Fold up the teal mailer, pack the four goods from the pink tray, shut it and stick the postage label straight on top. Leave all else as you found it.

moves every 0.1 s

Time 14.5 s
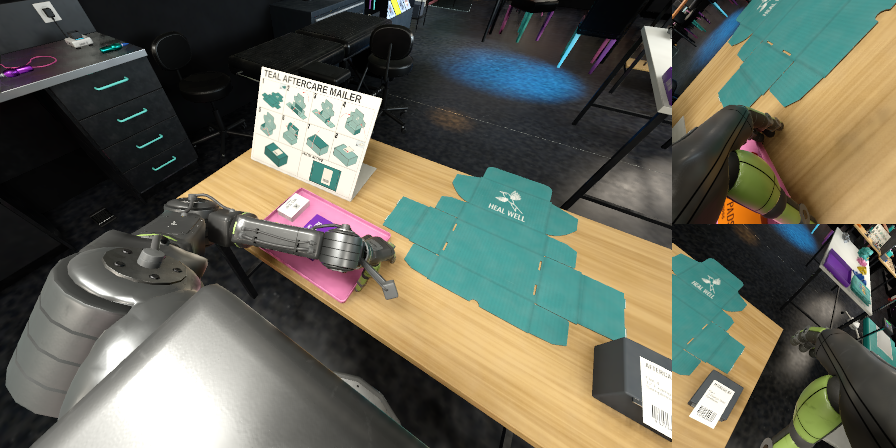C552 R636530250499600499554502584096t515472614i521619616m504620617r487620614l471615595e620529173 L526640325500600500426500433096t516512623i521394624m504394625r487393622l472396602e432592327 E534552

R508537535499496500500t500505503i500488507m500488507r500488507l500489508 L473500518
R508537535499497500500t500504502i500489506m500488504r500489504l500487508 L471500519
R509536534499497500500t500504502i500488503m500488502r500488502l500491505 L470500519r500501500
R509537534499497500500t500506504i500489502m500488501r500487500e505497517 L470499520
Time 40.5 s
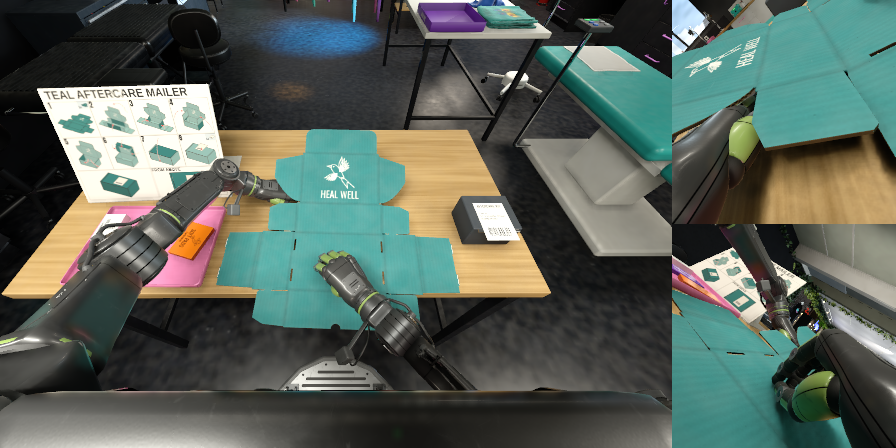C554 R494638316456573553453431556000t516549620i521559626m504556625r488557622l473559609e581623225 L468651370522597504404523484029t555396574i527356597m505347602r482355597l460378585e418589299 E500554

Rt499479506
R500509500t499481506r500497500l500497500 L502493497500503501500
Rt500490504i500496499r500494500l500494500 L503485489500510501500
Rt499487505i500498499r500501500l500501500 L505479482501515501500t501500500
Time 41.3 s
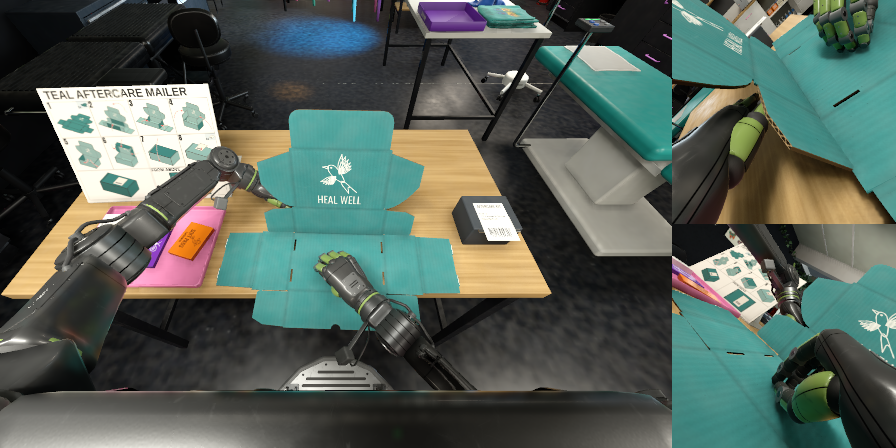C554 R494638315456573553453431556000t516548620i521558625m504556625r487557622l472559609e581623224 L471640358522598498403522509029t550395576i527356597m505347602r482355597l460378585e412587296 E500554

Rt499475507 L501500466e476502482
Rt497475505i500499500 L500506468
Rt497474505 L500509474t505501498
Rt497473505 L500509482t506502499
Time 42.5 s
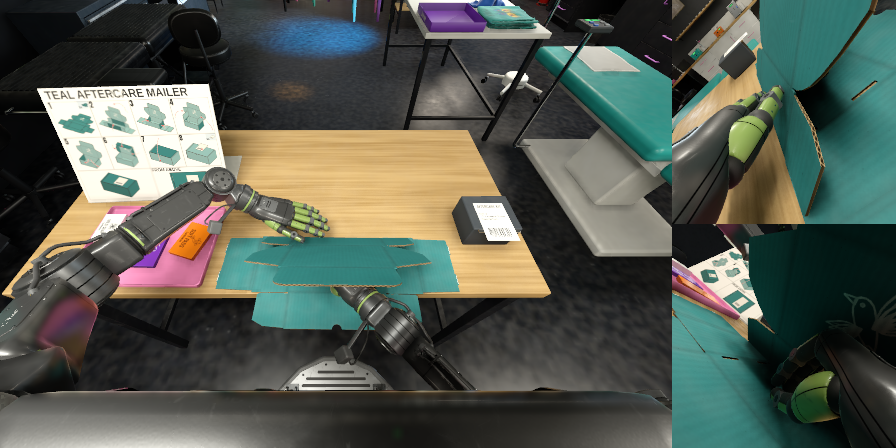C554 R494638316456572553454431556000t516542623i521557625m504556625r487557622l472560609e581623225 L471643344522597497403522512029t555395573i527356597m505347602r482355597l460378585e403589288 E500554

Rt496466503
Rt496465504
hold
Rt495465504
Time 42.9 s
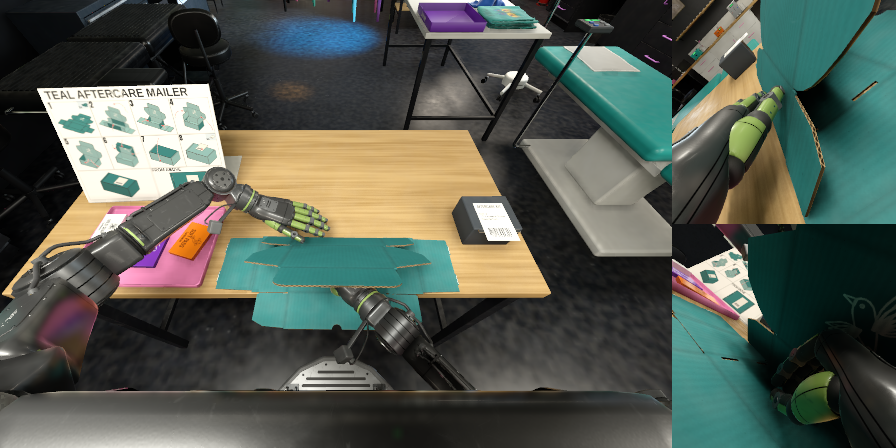C554 R494638316456572553454431555001t516540623i521557625m504556625r487557622l472560609e581623225 L471643344522597497403522512029t555396574i527356597m505347602r482355597l460378585e403589288 E500554

L499498509
Rt495465503 L499492529
L499490542501499500500
Rt496464503 L497498540501496500500t500500501
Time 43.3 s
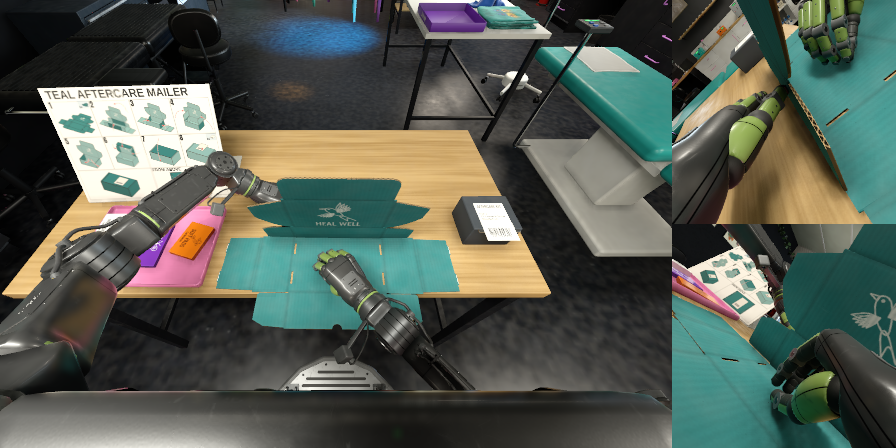C554 R494638316456572553454431555002t515540624i521557625m504556625r487557622l472560609e581623225 L471641356523597498403523511031t560398575i527356597m505347602r482355597l460378585e410587295 E500554

L485507530500492501500
Rt496465502 L466510520500487501500t497499500
Rt496466502 L452509512501486500500t497498499e481498490
L446506507501488500500
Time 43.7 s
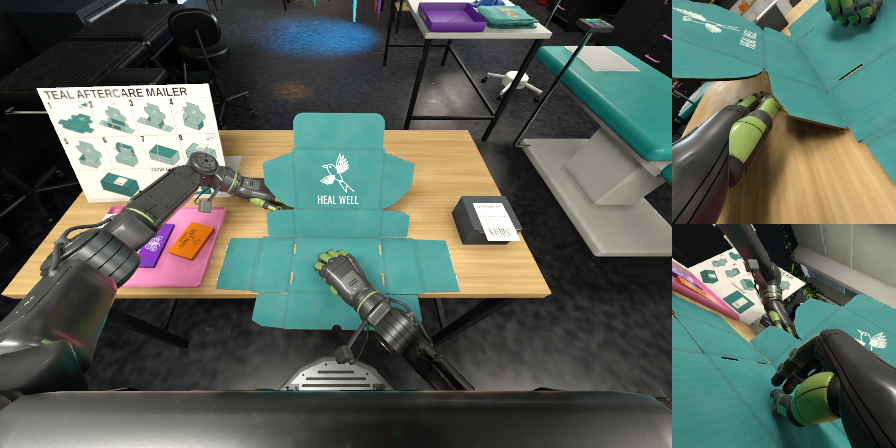C554 R494638316456572553454431556002t516540622i521557625m504556625r487557622l472560609e581623225 L455645364522597502403522494030t557397575i527356597m505347602r482355597l460378585e410586295 E500554

L445502504500490500500
L446499501500492500500t499499500
L450497494500491501500t501500500
L456493481499488503500t499500500
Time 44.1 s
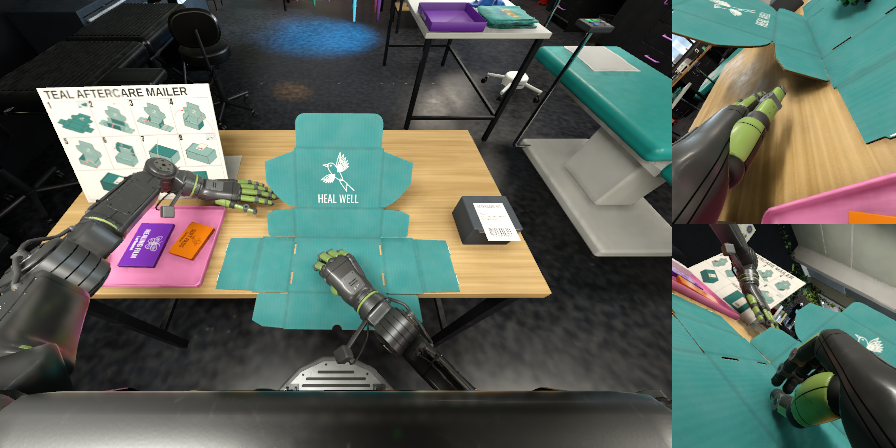C554 R494638316456572553454431556002t516540622i521557625m504556625r487557622l472560609e581623225 L432644363521598504405522480030t557396574i527356597m505347602r482355597l460378585e401585290 E500554

R505505499497499496500t496452500i500513500m500514500r500509499l500511500 L465490468498485504500t498499500e451489453
R508492501494495493500t497440496i500525500m500521500r500523500l500521500 L479488459498485505500t499500500
R511484502492492490500t499432491i499529500m500532500r500530501l500527499 L491488454498485505500
R515491503492489487500i500523500l499522498e543479558 L496486451497484505500
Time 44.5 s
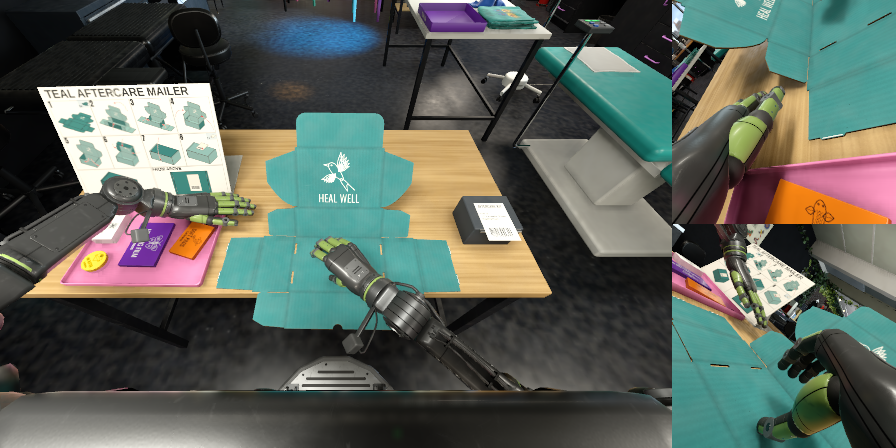C554 R496631317458579544443439556070t516500626i521585626m504584626r487584623l472585610e590621236 L423639345512599506411513457029t555396574i527356597m505347602r482355597l460378585e382578268 E500554

R517501504492486487500m500514500r500514499l500513498e543471559 L497485449497483505500
R519505506493485487500t499478491r500506499l501505499e538467554 L498485448497482505500
R518504506494486488500t498490495l501502499e531465548 L499487453497484504500
R517500505495486489500t498503500 L501491472498491502500
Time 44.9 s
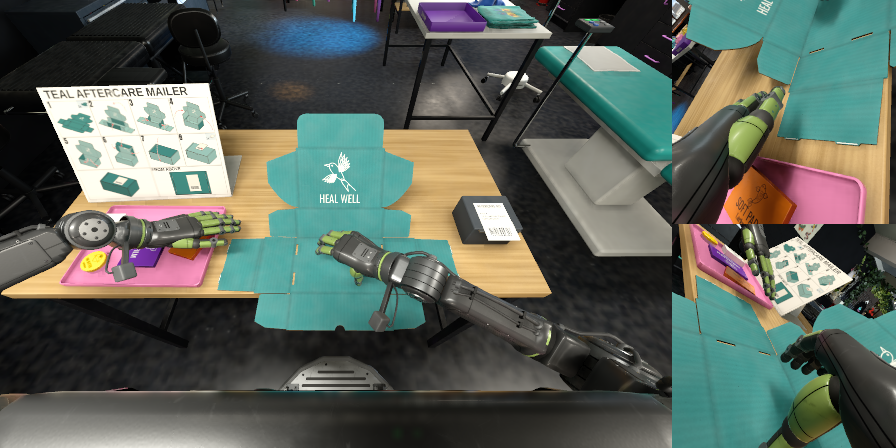C554 R503632318467590528423457547096t516475617i521593626m504592626r487593622l472594607e605608259 L421634325503600504423505437030t555396574i527356597m505347602r482355597l460378585e370560249 E500554

R515497505495485489500t499517505 L502496490
R515496506495485488500t499523507
R514495506495486489500t499519505
R515496505494486489500t500511502
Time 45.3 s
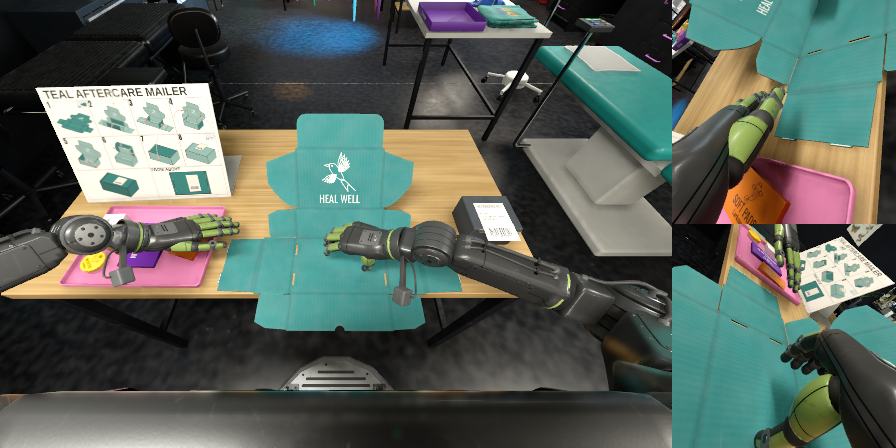C555 R509631320478596515409474532079t515498624i521593626m504592626r487593622l472595607e611593274 L421633324503600503423505436030t555396574i527356597m505347602r482355597l460378585e370558246 E500554

R515496505494486489500
R514495505495486489500
R513495504495486489500
R513496504494486489500
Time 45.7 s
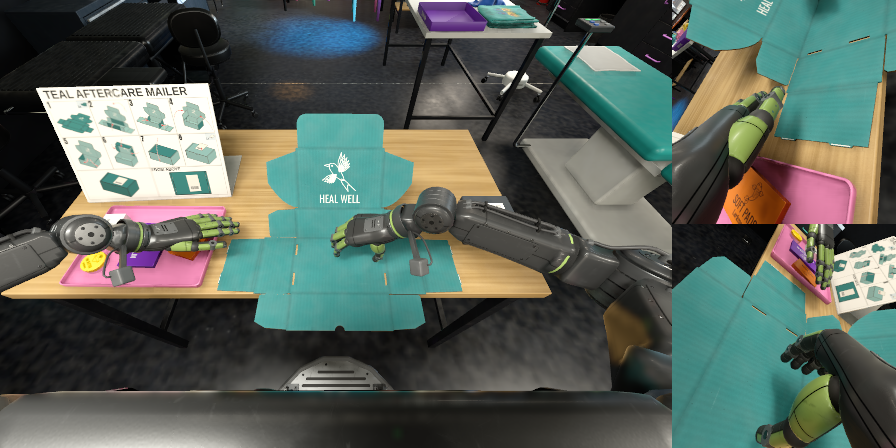C555 R516630322493600505401492513077t515501624i521593626m504592626r487593622l472595607e611584284 L421633324504600503423505436030t555396574i527356597m505347602r482355597l460378585e370558247 E500554

R512496504494487490500
R508497502497493494500
R503499500499498498500
hold
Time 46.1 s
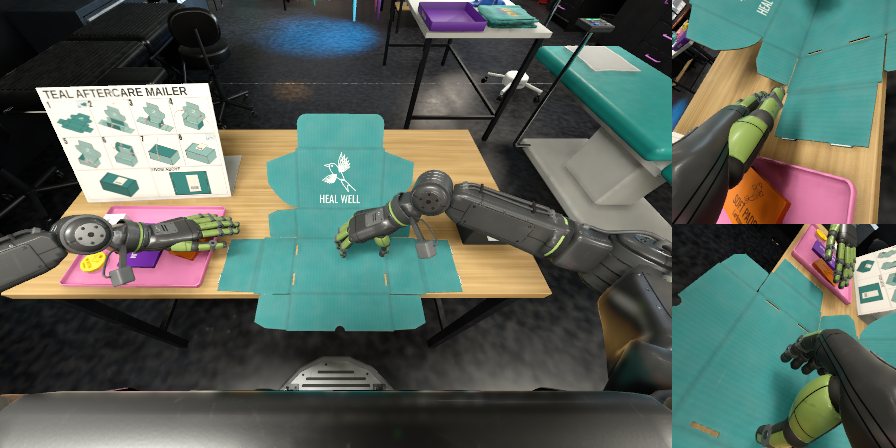C555 R519629323500600500400500504077t515501624i521593626m504592626r487593622l472595607e609580288 L421633324504600503423505436030t555396574i527356597m505347602r482355597l460378585e370558246 E500554

hold
R501498499 L500498499
R501493499e501493500 L500493499e500494501
R501485499e501485500 L501485500e500486501
R501477499e500480500 L501477500e500480500
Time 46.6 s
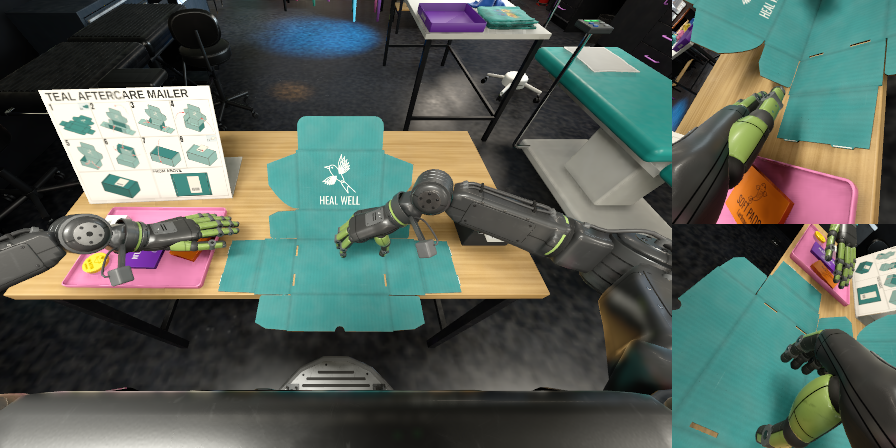C555 R519629323500600500400500504077t515501624i521593626m504592626r487593622l472595607e609580289 L421633324504600503423505436030t555396574i527356597m505347602r482355597l460378585e370557247 E500554

R501475499e500478500 L501475499e500479500
R501478499e500478500 L501478498e500479500
R501483499e499481500 L501483499e500482501
Re499490499 L501491499e500490502
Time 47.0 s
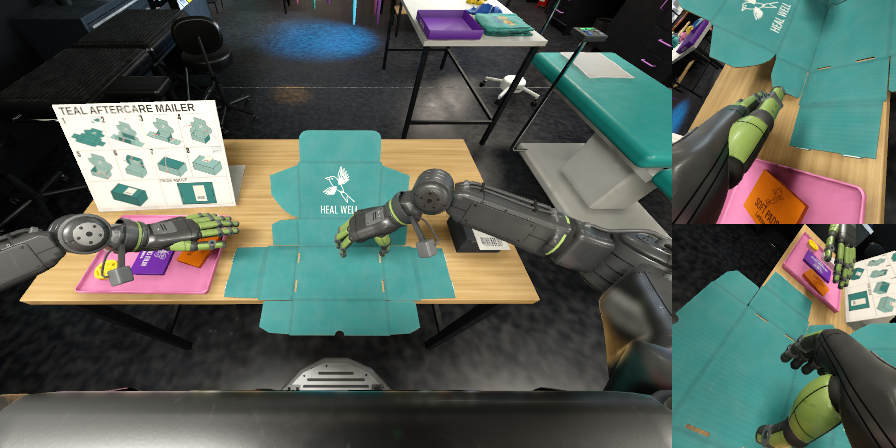C555 R519629323500600500400500504077t515501624i521593626m504592626r487593622l472595607e609580289 L421633324503600503423505436030t555396574i527356597m505347602r482355597l460378585e370557246 E500554

R500498499
L501499499
hold
hold
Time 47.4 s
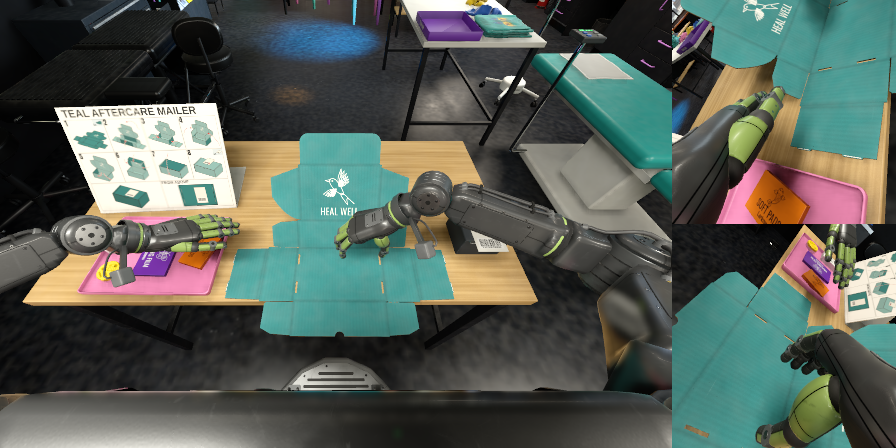C555 R519630323500600500400500504077t515501624i521593626m504592626r487593622l472595607e608581288 L421634324504600503423505436030t555396574i527356597m505347602r482355597l460378585e370558246 E500554

hold
B492500500
B479500500
B463501500
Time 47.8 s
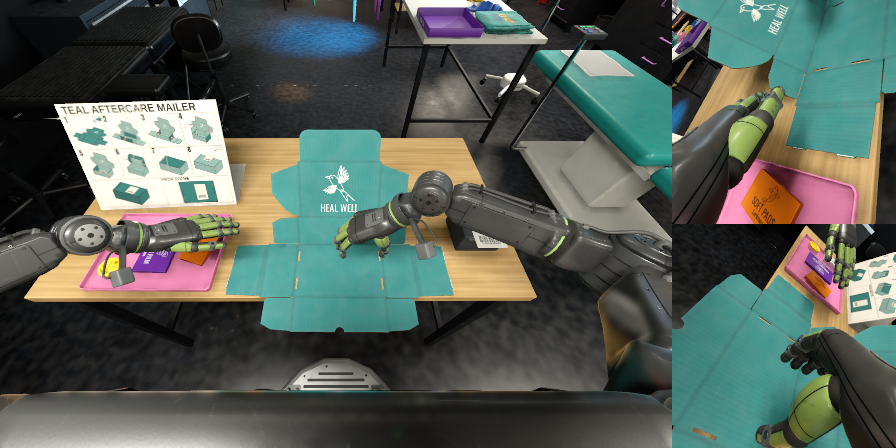C555 R519630322500600499400500504077t515501624i521593626m504592626r487593622l472595607e609580287 L421634322504600503423504436030t555396574i527356597m505347602r482355597l460378585e370557245 E500554

B451501500
B445501500
B444501500
B450501499
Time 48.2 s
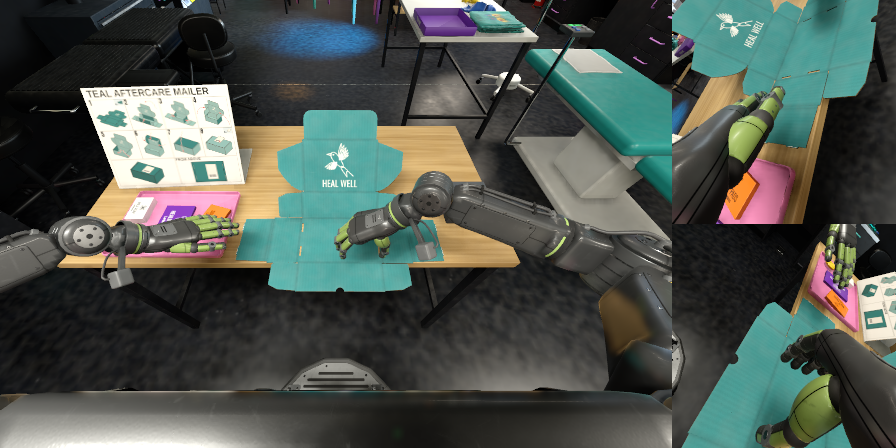C554 R519629323500600500400500504077t515501624i521593626m504592626r487593622l472595607e609581293 L421633324504600504423505436030t555396574i527356597m505347602r482355597l460378585e370557250 E500554

B460501499
B475500500
B490500500
hold
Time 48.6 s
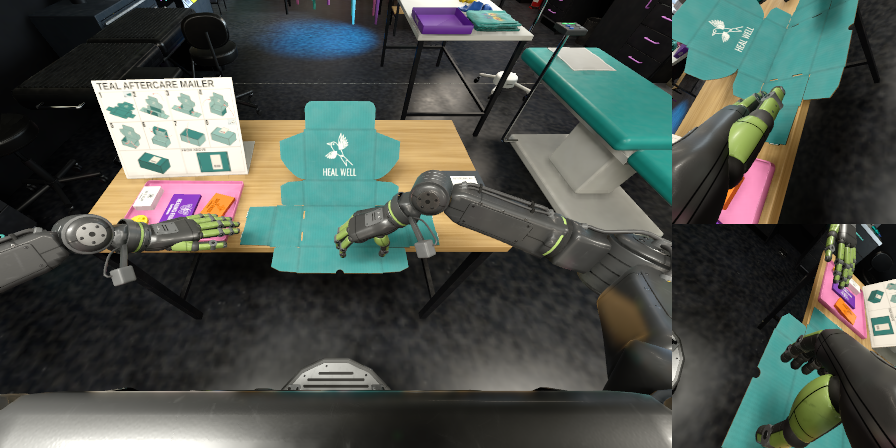C554 R519629324500600501400500504077t515501624i521593626m504592626r487593622l472595607e608581291 L421633325504600504423505436030t555396574i527356597m505347602r482355597l460378585e370558249 E500554

hold
hold
hold
hold
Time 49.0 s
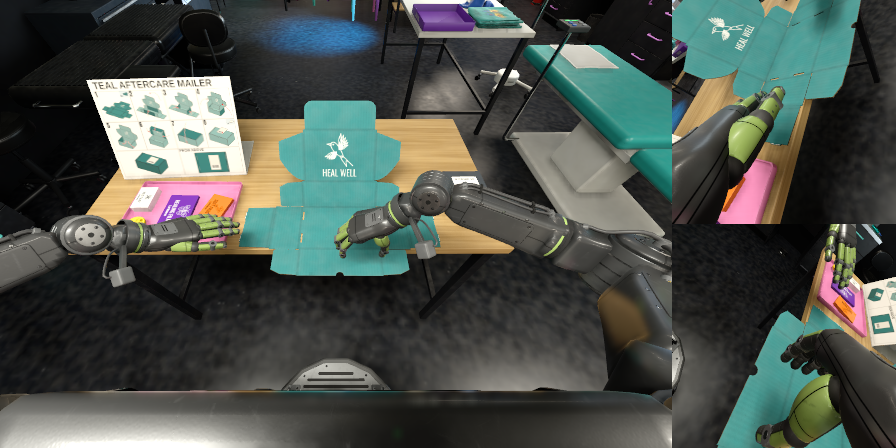C555 R519629323500600500400500504077t515501624i521593626m504592626r487593622l472595607e608580288 L421634323504600503423505436030t555396574i527356597m505347602r482355597l460378585e370557246 E500554

hold
hold
hold
hold
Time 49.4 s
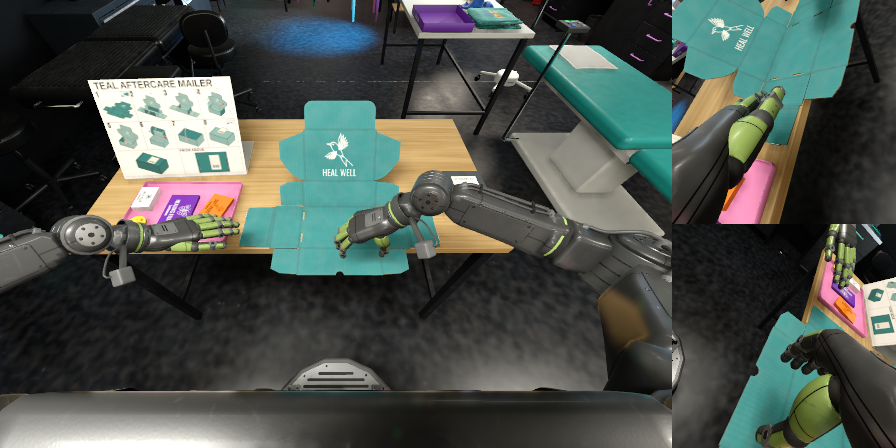C555 R519630323500600500400500504077t515501624i521593626m504592626r487593622l472595607e608581288 L421634324504600503423505436030t555396574i527356597m505347602r482355597l460378585e370558246 E500554

hold
hold
Le500506496
hold
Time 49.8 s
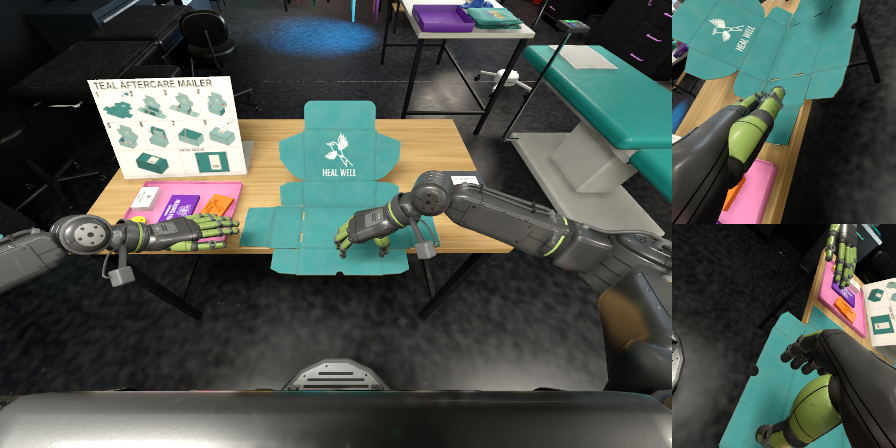C555 R519629323500600500400500504077t515501624i521593626m504592626r487593622l472595607e608580288 L421633324504600503423505436030t555396574i527356597m505347602r482355597l460378585e370558246 E500554

L501500498e501510496
Le502513496
Le502513495
Le502513495
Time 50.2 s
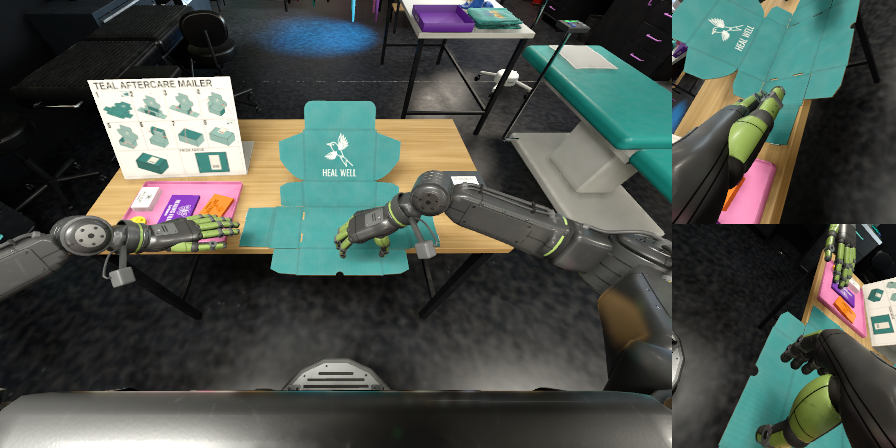C555 R519629323500600500400500504077t515501624i521593626m504592626r487593622l472595607e608581288 L421634324503600503423505436030t555396574i527356597m505347602r482355597l460378585e371563244 E500554

Le503517493
Le505522493
Le507526492
Le509529491
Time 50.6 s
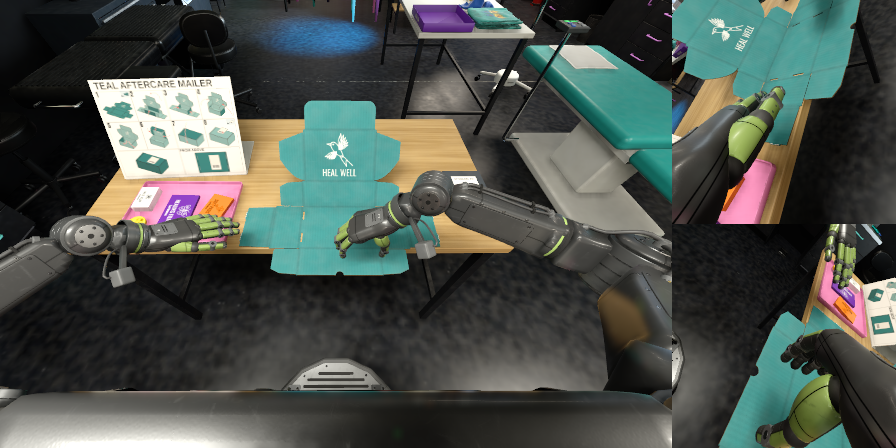C555 R519630323500600500400500504077t515501624i521593626m504592626r487593622l472595607e608581288 L421634324504600503423505436030t555396574i527356597m505347602r482355597l460378585e372571241 E500554

Le512533491
Le515536492
Le518537494
Le521537496
